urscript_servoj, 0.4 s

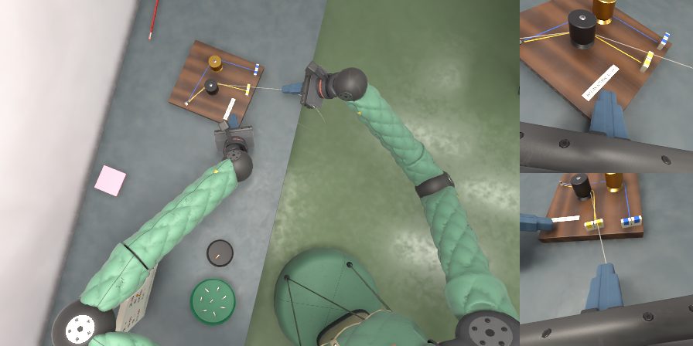R joints 31 30 -15 105 -120 76 -20, 861 -225 63, 52 58 -62, 74 -67 0, 0. L joints 97 27 -116 104 32 -46 -93, 875 -41 35, 72 -32 -62, -40 -91 0, 0. Torso joints 624. Camera 607 18 1097, 8 -4 -100, -52 -85 -1
servoj([0.5445, 0.5157, -0.2573, 1.8369, -2.1011, 1.3333, -0.3435]) # right
rq_move(255) # right
servoj([1.6979, 0.4733, -2.0235, 1.8176, 0.5585, -0.8051, -1.6269]) # left
rq_move(255) # left
set_torso([0.624])

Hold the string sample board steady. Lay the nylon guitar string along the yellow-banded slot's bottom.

servoj([0.5107, 0.5179, -0.2650, 1.8669, -2.1188, 1.3196, -0.3300]) # right
servoj([1.6966, 0.4699, -2.0275, 1.8126, 0.5666, -0.8031, -1.6308]) # left
